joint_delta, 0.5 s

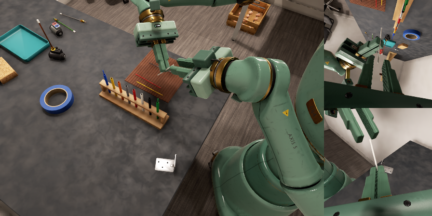R joints 44 27 -28 63 143 -117 119, 488 -161 240, -21 88 -42, 93 31 19, 2. L joints 30 2 -49 110 34 -77 42, 456 -116 291, 60 -62 -50, 67 73 -11, 18. Torso joints 448. Camera 517 250 705, -3 -52 -86, -100 4 1

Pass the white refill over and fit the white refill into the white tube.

R501499500497500499499499 L507498502473510533487500
